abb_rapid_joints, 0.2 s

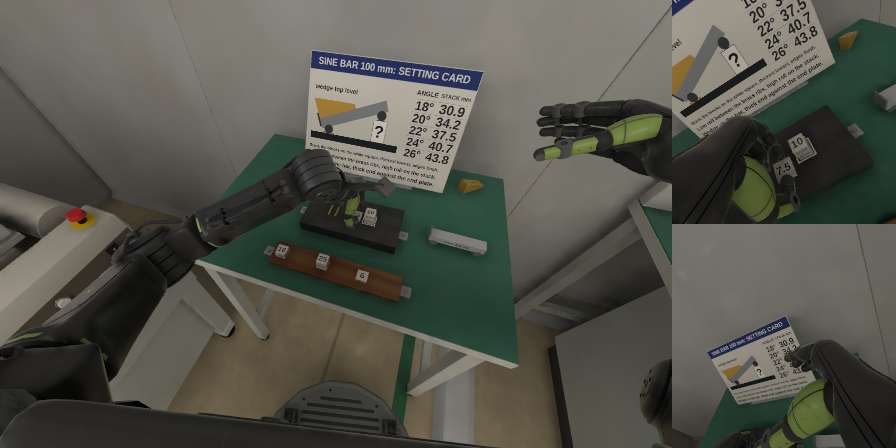R joints 28 43 19 131 68 -86 83, 446 -250 1130, 37 84 -39, 91 -42 -4, 96, tips 15 -12 123, 21 106 124, 4 106 125, -13 107 122, -28 104 102. L joints 55 21 -60 106 36 -84 56, 494 -4 871, -5 -16 -99, -97 23 1, 10, tips 17 -29 107, 18 -63 108, 6 -44 63, -10 -41 57, -22 -42 51. Torso joints 368. Base. Camera 98 5 1331, 63 6 -78, 9 -100 0
T_ROB_R: MoveAbsJ [28.3,42.7,18.8,131.2,68.3,-85.7,82.9], vmax, fine, tool0;
T_ROB_R: g_MoveTo 96.0;
T_ROB_R: Set_thumb [15.0,-12.0,123.1];
T_ROB_R: Set_index [21.1,105.6,124.2];
T_ROB_R: Set_middle [4.0,106.3,125.3];
T_ROB_R: Set_ring [-12.5,106.7,121.6];
T_ROB_R: Set_little [-28.2,104.4,102.2];
T_ROB_L: MoveAbsJ [55.2,21.3,-59.5,106.0,35.8,-84.0,56.3], vmax, fine, tool0;
T_ROB_L: g_MoveTo 10.1;
T_ROB_L: Set_thumb [17.3,-28.6,107.3];
T_ROB_L: Set_index [17.6,-62.9,108.3];
T_ROB_L: Set_middle [6.5,-44.4,63.4];
T_ROB_L: Set_ring [-10.1,-41.2,56.8];
T_ROB_L: Set_little [-21.8,-41.8,51.4];
Set_torso [368.4];
Set_base [0.0,0.0,0.0];

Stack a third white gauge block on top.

T_ROB_R: MoveAbsJ [28.2,42.7,18.8,131.3,68.3,-85.6,82.9], vmax, fine, tool0;
T_ROB_L: MoveAbsJ [57.9,16.3,-61.5,98.4,35.0,-81.5,56.1], vmax, fine, tool0;
T_ROB_L: g_MoveTo 0.0;
T_ROB_L: Set_thumb [17.4,-35.6,103.7];
T_ROB_L: Set_index [18.9,-54.2,104.2];
T_ROB_L: Set_middle [6.5,-44.6,63.2];
T_ROB_L: Set_ring [-10.1,-43.2,55.8];
T_ROB_L: Set_little [-21.5,-41.9,51.1];
Set_base [0.0,0.1,0.0];
